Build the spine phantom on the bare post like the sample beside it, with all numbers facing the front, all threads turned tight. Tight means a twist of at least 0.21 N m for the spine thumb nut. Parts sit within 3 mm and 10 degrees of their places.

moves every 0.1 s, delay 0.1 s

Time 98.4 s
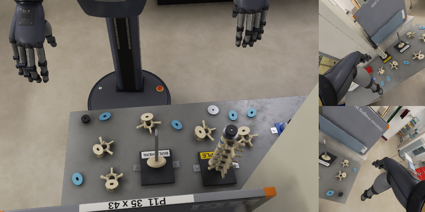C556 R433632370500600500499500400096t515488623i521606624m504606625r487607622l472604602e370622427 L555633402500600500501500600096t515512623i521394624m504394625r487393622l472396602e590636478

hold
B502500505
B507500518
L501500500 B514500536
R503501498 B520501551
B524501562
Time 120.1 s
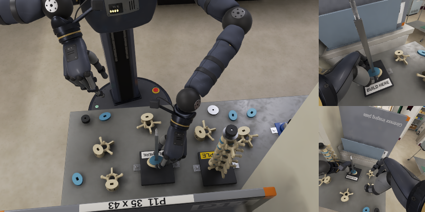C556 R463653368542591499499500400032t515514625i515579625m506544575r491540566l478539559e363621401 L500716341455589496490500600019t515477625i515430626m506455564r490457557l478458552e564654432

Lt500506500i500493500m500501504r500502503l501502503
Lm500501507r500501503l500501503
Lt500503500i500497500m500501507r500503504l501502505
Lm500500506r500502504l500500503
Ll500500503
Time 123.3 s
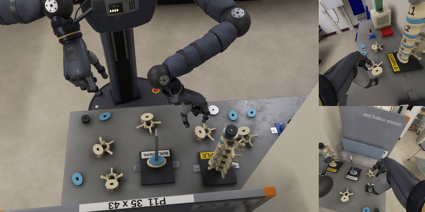C556 R463653367542591499499500400032t515514625i515579625m506544575r491540566l478539559e363621401 L533711373512593466405500468028t515483625i514424626m507456574r490460566l478461560e562654431

L500502501500499500500
hold
hold
L504502499
L508505497
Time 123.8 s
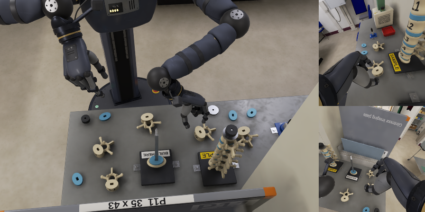C556 R463653368542591499499500400032t515514625i515579625m506544575r491540566l478539559e363621401 L533712373512593466405500467028t515483625i514424626m507456574r490460566l478461560e562654431

L511512497500499500500
L511518497
L507520498
L503518499
L501514500e499503500
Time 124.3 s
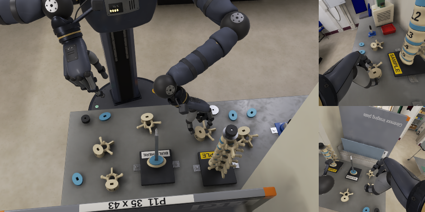C556 R463653368542591499499500400032t515514625i515579625m506544575r491540566l478539559e363621401 L538719372512593466406500467028t515483625i514424626m507456574r490460566l478461560e563658432

L500509500
hold
hold
hold
Lt500491500i500511500
Lt500487500i501515500
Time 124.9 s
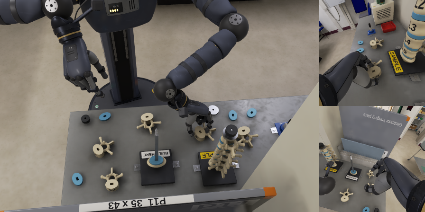C556 R463653368542591499499500400032t515514625i515579625m506544575r491540566l478539559e363621401 L538723372512593466406500467028t515483625i514424626m507456574r490460566l478461560e562659432

Lt500487500i501515500
Lt500498499i501505499
Lt501493498i502510497m500500499r500500499l501500499
Lt501486496i502515495m500500497r500500497l501500497
Lt502481495i502517494
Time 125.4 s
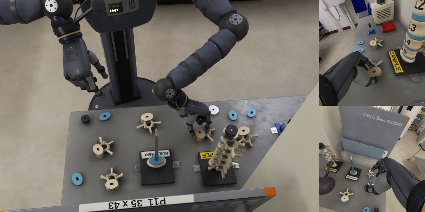C556 R463653368542591499499500400032t515514625i515579625m506544575r491540566l478539559e363621401 L538723372512593466406500467018t515478625i515433626m507456574r490460565l479461559e562659432

Lm500500497r500500497l501500497
Lm500500497r500500497l501499497
Lt501483496m500500497
Lm500500497r500500497l500500498
Lm500500497r500499497l500500498
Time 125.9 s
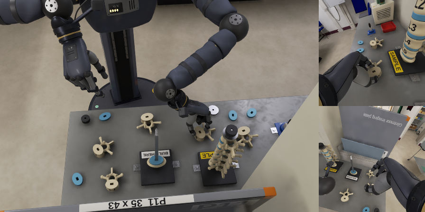C556 R463653367542591499499500400032t515514625i515579625m506544575r491540566l478539559e363621401 L538723372512593466406500467017t515477625i515433626m507456569r490460561l479460555e562659432

hold
R499498500t500504500i500496500 L500495500m500500497r500499498l500499498
R497494498500502500500t501517497i501484498m500500498r499501498l501501499 L499487500500501500500
R494498493500507500500t500506500i500494500m500500499r499500500l501500500 L497474497500507500500m500500497r500499498
R490510488500511500500t499498500i499502500m500499500r500500501 L493462493500515500500
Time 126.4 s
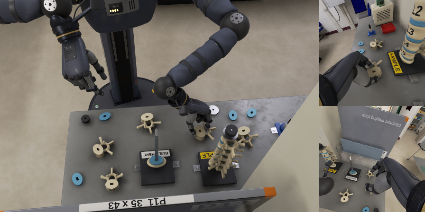C556 R462652366542591498494500400016t516525623i516569624m506544573r490540565l479539559e363620401 L537717371511593466404500471017t515477625i515433626m507456564r490459557l479460552e564656433

R485524483500515499500t499492501m500500501l500500501 L490454489500521500500m500499498l500499499
R481536479500519499500m500500501e499510497 L487452487500526500500r499499499e510467506
R479543476499522499500e502512494 L484454485500530500500e509467509
R479546476499524499500e506513491 L484455485500531500500e509471510
R480548476499524499500e509515489 L483457484500530500500e509476510
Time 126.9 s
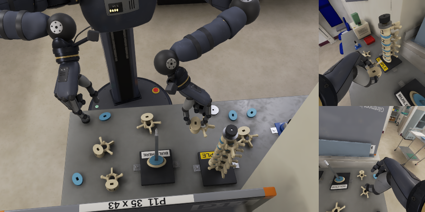C556 R453668356541590484464500407027t515517624i515576625m506544574r490540566l479539560e362625399 L530695365496593465401500513018t515477625i515433626m507455563r490458556l478459551e568643435

R481548476499524500500e512515487 L483458484500530500500e508479510
R481549477500523500500e514517486 L482459484500530500500e507483510
R481549477500523500500e515518486 L482460483500530500500e505485508
R482548478499521500500e516519487 L481462482500531500500e503487506
R484547479499518500500e515520488 L481465482500531500500e500490503
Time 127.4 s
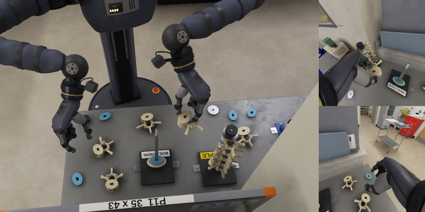C556 R442697341530590467426500433027t515517624i515576625m506544574r490540566l479539560e370635392 L519671355476594474427500568018t515477625i515433625m507455563r490458556l478459551e571631440

R487543483499515499500e514519490 L480468481500530501500e497494499
R490536488499511499500 L479472480500530501500
R493527492500507500500 L478478480499530500500
R497519496 L478484481499528500500
R499510499500501500500 L479491483499524500500
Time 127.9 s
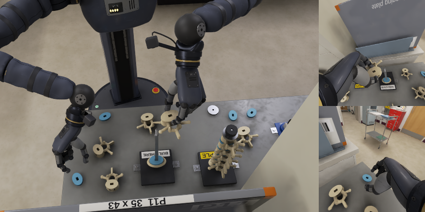C556 R437715335524589462415500447027t515517624i515576625m506544574r490540566l479539560e376644388 L507658345466593491472499596018t515477625i515433625m507455563r490458556l478459551e566630436

L482498487499518500500
L486503492500512500500
L491504496500506500500
L495504498500503500500
R500500500 L498503500
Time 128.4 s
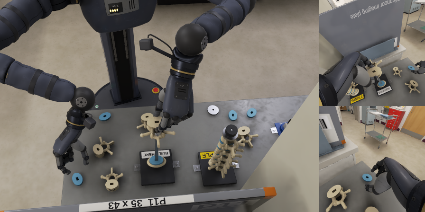C556 R436716335524589462415500447027t515517624i515576625m506544574r490540566l479539560e376644388 L500658341464593498492500600018t515477625i515433625m507455563r490458556l478459551e561633432

hold
hold
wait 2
L500501501499499500500
L500503501
L500505501500499500500
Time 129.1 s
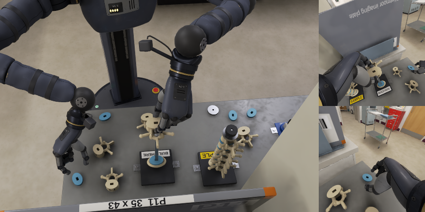C556 R436716335524589462415500447027t515517624i515576625m506544574r490540566l479539560e376644388 L500659341464593497492500600018t515477625i515433625m507455563r490458556l478459551e561634432

L501505500
L501505500
L500505500
L500505500e501499501
L500505500
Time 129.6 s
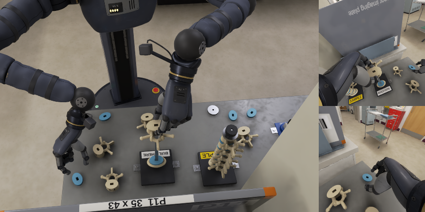C556 R437716335524589462415500447027t515517624i515576625m506544574r490540566l479539560e376644388 L500663341464593497491500600018t515477625i515433625m507455563r490458556l478459551e562635432

L500505501
L500505501
L500505500
L500505500
L500505501
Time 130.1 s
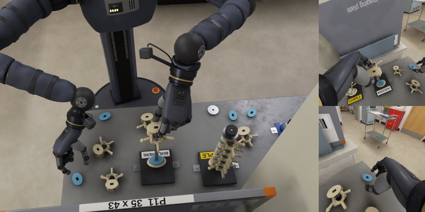C556 R437716335524589462415500447027t515517624i515576625m506544574r490540566l479539560e376644388 L500665341464593497491500600018t515477625i515433625m507455563r490458556l478459551e562636432

L500505501
L500506500
L500506500
L500505500
L500504500
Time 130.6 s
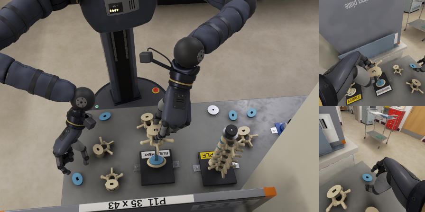C556 R436716335524589462415500447027t515517624i515576625m506544574r490540566l479539560e376644388 L500668341464593497491500600018t515477625i515433625m507455563r490458556l478459551e562637432

L500504501
L500504501
hold
hold
hold
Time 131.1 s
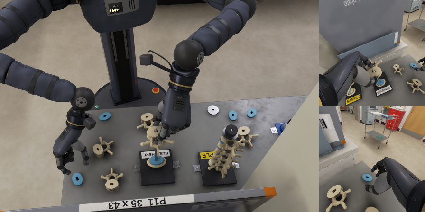C556 R436716335524589462415500447027t515517624i515576625m506544574r490540566l479539560e376644388 L500670341464593497491500600018t515477625i515433625m507455563r490458556l478459551e563638432

hold
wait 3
R499502497500502500500 L500505501
R497505492500503500500 L500514501
R497512490500503500500 L500526500
R497518490500503500500 L500535500
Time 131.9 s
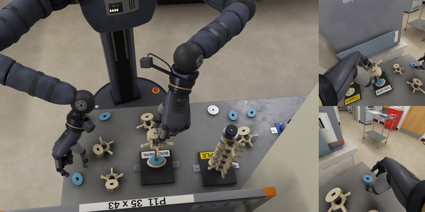C556 R436718332523589461414500450027t515517624i515576625m506544574r490540566l479539560e377646387 L500676341464593497491500600017t515476625i515433625m507455563r490458556l478459551e563641432

R498520494 L500542501e503519501
R499518497499501500500e504515499 L500545501e503518501
R500513499e501513500 L500545501
R500509500e501508500 L500543501
R500504500500500500500e501505500 L500537501
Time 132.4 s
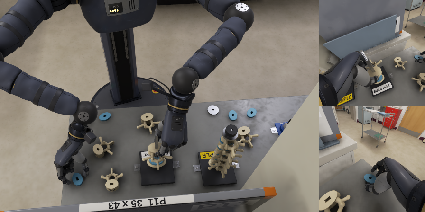C556 R435727330522589460413500452027t515517624i515576625m506544574r490540566l479539560e379652387 L500699341464593497491500600017t515476625i515433625m507455563r490458556l478459551e564652432

R500501501e501503500 L500530501
L500521500
L500513500
L500506501
hold
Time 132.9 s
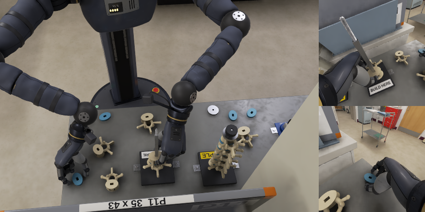C556 R435727330522589460412500452027t515517624i515576625m506544574r490540566l479539560e379652387 L500709341464593497491500600017t515476625i515433625m507455563r490458556l478459551e563657433

hold
Rt499509500i500492500 Lt500491498i501509498
Rt499512500i500489500 Lt500501500i500501500
Rt499512500i500489500 Lt500502500i500499500
Rt500511500i501489500 Lt500503500i500498500
Rt500502499i501497499r500500499 Lt500504500i500497500
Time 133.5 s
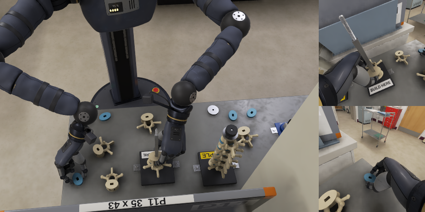C556 R435727330522589460412500452015t515525625i515568626m506544574r490540566l479539560e379652387 L500709341464593497491500600021t515478625i514430626m507455563r490458556l478459551e563657433

Rt500506498i501493498m500500497r500500497l500500498 Lt500506500i500493500m500501503r500501502l500501501
Rt500507497i501493497l501500497 Lt500504500m500501507r501503503l500501504
Rt500508498i500493498m500500497r500500497 Lt500502500i501496500m500502507r500501506l500501503
Rt500506499i500495499m500500497r500500497l501500497 Li501500500m499501507r500501504l501501505
Rm500500497 Lm499500505r500500503l500500503
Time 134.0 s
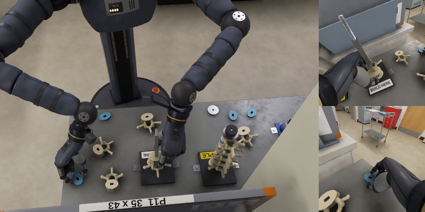C556 R435727330522589460412500452016t515525624i515568625m506544571r490540562l479539557e379652387 L500709341464593497491500600028t515483625i515423626m507457570r490460561l478460555e563657433

Rm500500497r500501498l500501498 Lt500499500r500500502l500500503
Lm500499502r500500502l500500502
Lr500500502
Lr500500502
Lr500500502l501500501
R500495500 L500497500
R501487500 L501492500l501501501
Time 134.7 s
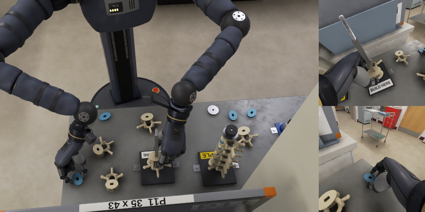C556 R435726330522589460413500452016t515525624i515568625m506544568r491541560l479540555e378652387 L500709341464593497491500600027t515482625i515424626m506456574r490460565l479460559e563657433

R505475501500497500500 L507487504
R512463502500493500500e495482501 L516486510500499500500
R520454504500488500500e496477502 L525487520500498501500
R528450505500484500500e497474502 L532489532500497501500
R533449506500482500500 L538493540500495502500
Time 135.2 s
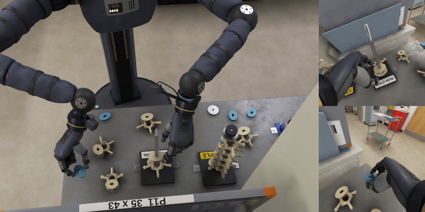C556 R443707331528589464422500438016t515525624i515568625m506544568r491541560l479540555e376643388 L510703349464593496489500599027t515482625i515424626m506456574r490460566l479461560e574654441

R536449506500481500500 L541497542500494502500
R538452506500479500500 L546501538500493502500e535500547
R539453506500479500500 L550502531500493503500e529498545
R539453506500479500500 L554504524500493503500e524500544
R539454506500478500500 L557505518500494502500e519499540
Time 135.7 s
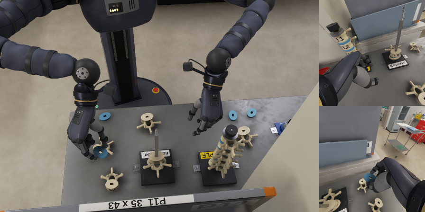C556 R461683335538589476446500416016t515525624i515568625m506544568r491541560l479540555e379634388 L532702366461592491477500597027t515482625i515424626m506456574r490460566l479461560e589654460

R541456506500476500500 L559504514500494502500
R544459507500475500500e516484498 L559504512500494502500
R546465507500475499500e520485497 L557506511500494502500
R548475507500475499500e524491495 L555508512499494502500
R542487506500478500500 L549510512499495501500
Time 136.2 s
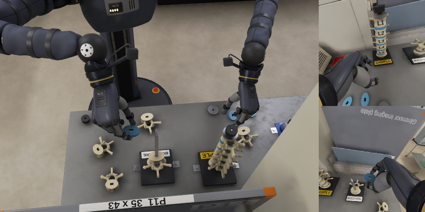C556 R485662339545589495488500401016t515525624i515568625m506544568r491541560l479540555e387624387 L563705373459590485466500594027t515482625i515424626m506456574r490460566l479461560e596653479

R532499504500485500500t501507499i501493499 L539512511500496501500
R521507503500492499500t501508499i501492499m500500499r499501499l500500499 L525513508
R512508502500496499500t501506499i501494499 L513512505500499500500
R505506500 L505508502
Rm500500501l500500501 L501504501
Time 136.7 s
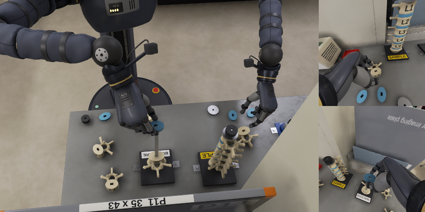C556 R499662341545589504509500400015t515525625i515568626m506544567r490542560l479540554e396626384 L578711378458589483462500592027t515482625i515424626m506456574r490460566l479461560e598655488

Rr500500501
hold
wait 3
L500500499
hold
hold
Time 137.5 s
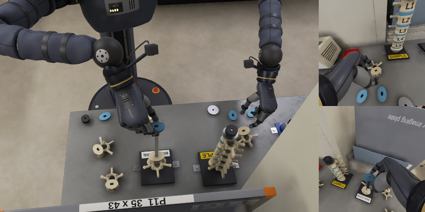C556 R499663341545589504508500400015t515525625i515568626m506544568r490542561l478540555e396626384 L578712378458589483462500592027t515482625i515424626m506456574r490460566l479461560e598655487

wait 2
R500502500499501500500
R500504500499502500500
R500505500
R500505500
R499505501
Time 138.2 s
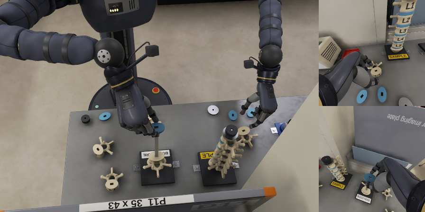C556 R499664341545589502507499400015t515525625i515568626m506544568r490542561l478540555e396626384 L578712378458589483462500592027t515482625i515424626m506456574r490460566l479461560e598655487

R499506501
R500506500
R500505500
R500505500
R500505500
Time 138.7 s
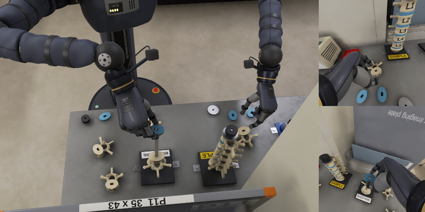C556 R499667341545589502507499400015t515525625i515568626m506544568r490542561l478540555e396628384 L578712378458589483462500592027t515482625i515424626m506456574r490460566l479461560e598655487

R500505500
R500505500
R500506500
R500506500
R500505501e500500500
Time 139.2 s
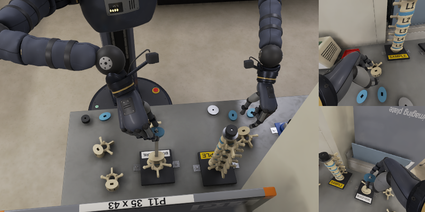C556 R499670341545589502507499400015t515525625i515568626m506544568r490542561l478540555e396629383 L578712378458589483462500592027t515482625i515424626m506456574r490460566l479461560e598655487

R499505500e501499500
R500505500
R500505500
R500505500
R500504500
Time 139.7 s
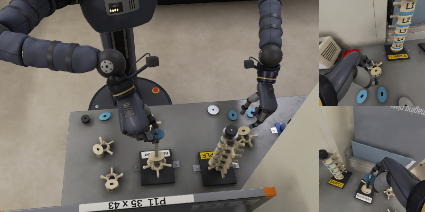C556 R499673341545589502507499400015t515525625i515568626m506544568r490542561l478540555e396630383 L578712378458589483462500592027t515482625i515424626m506456574r490460566l479461560e598655487

hold
hold
hold
R500507500 L499502496
R500516500 L498505491
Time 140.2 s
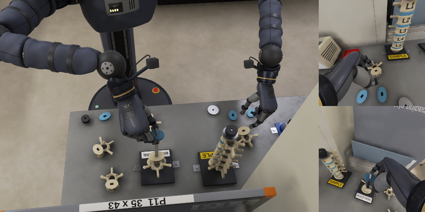C556 R499674341545589502507499400015t515525625i515568626m506544568r490542561l478540555e396631383 L578712377458589483462500592027t515482625i515424626m506456574r490460566l479461560e598656487

R499529500 L497512488
R499539500e502517497 L498518489
R500545500e503519497 L499520493
R500546500e504522497 L499519497
R500541500e502521498 L500514499
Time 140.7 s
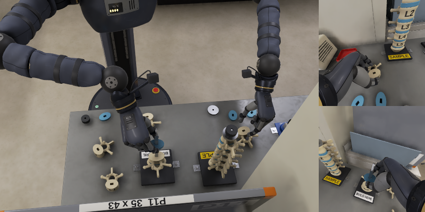C556 R499690341545589503507499400015t516525625i515568626m506544568r490542561l478540555e397638382 L577719373458589483462500592027t515482625i515424626m506456574r490460566l479461560e596659482

R500534500e502517499 L500509500
R500523500 L500504500e500499500
R499515500
R500506500500500500500
hold
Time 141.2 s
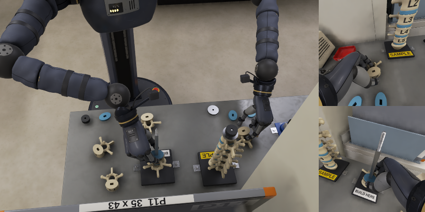C556 R499707341545589503507499400016t516525625i515568626m506544568r490542561l478540555e398646381 L577723372458589483462500592027t515482625i515424626m506456574r490460566l479461560e596660481

R500500500
hold
Rt500504499i501496499 Lt500496500i500505500
Rt500501500i500499500 Lt500488500i500513500
Rt500499500i500501500 Lt500488500i500514500
Rt500498500i500502500 Lt500488500
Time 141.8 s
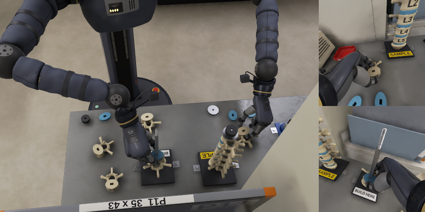C556 R499707341545589503507500400016t516524625i515568626m506544568r490542561l478540555e398646381 L577723372458589483462500592018t515476625i515431626m506456574r490460566l479461560e596660481

Rt500497500i500503500 Lt500497499i500506498
Rt500496500i500504500 Lt501490497i502512496m500500498r500499498l500500498
Rt500496500i500505500m500500502r500500502l500500502 Lt502485495i503518494m500500497r500500497
Ri500503500m500500504r500498503 Lt501483495l501500497
Rm500500505r500498503 Lt501481495i502517495m500500497r500500497
